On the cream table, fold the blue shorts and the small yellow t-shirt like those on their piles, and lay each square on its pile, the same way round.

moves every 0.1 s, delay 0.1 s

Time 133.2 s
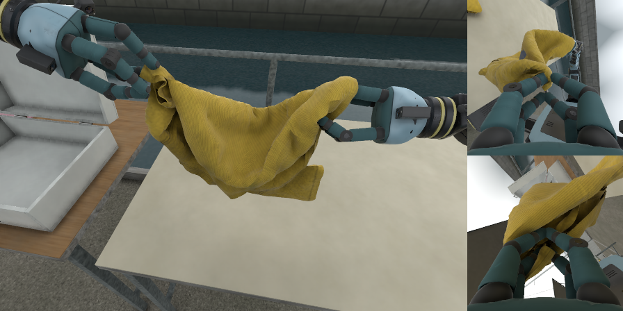C545 R537547326405514528493579439000t519497631i519506633m481506633r481492633e624564246 L468538323588548500546418467000t519515629i519499630m481495631r481504632e379551269 E509545

R507450506517510492500 L499537497501490502500
R504450505517510491500 L500537498501491502500
R502450505516511490500 L503537498501492501500
R501450505515511488500 L505537499501493501500
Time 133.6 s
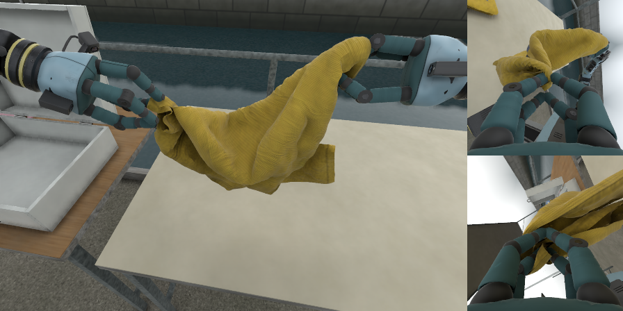C545 R539533328410516540495589454000t519497631i519506633m481506633r481493633e624559248 L467550323586550510550419471000t519515629i519499630m481495631r481504632e376551261 E509545

R501449504515511488500e495472512 L508538499501493500500
R501449503515511487500 L510538500502493501500
R501449503515511487500 L512539500502494500500
R500450502514511488500 L514538500502494500500
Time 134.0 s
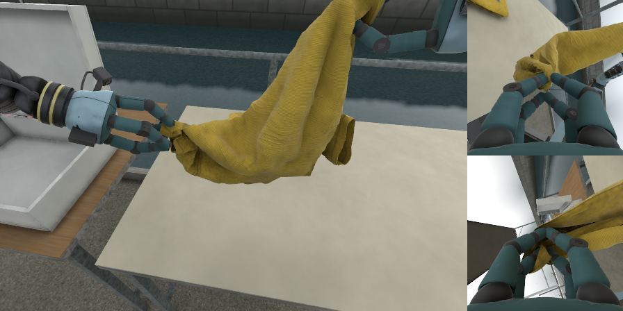C545 R540516330418520554503595470000t519497631i519506633m481506633r481493633e622550252 L470562323585550517553419474000t519515629i519499630m481495631r481504632e375551256 E509545

R500456501512510490500 L513533500501495500500
R499466500509508492500 L511525500501495501500
R499479499506505495500 L507515499
hold
